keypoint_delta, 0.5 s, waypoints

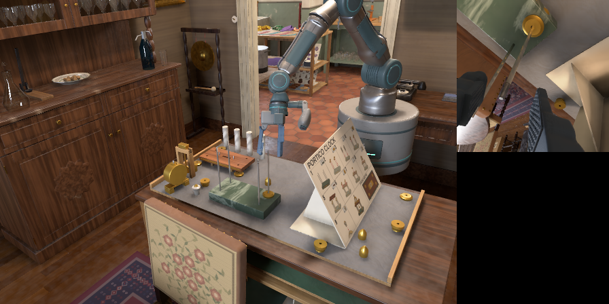R 137 567 1080, -8 88 -47, 99 3 -10, 50. Base. Camera 796, -3 45 89, 100 6 0

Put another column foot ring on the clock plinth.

R591409461493515539503529577 B500500500
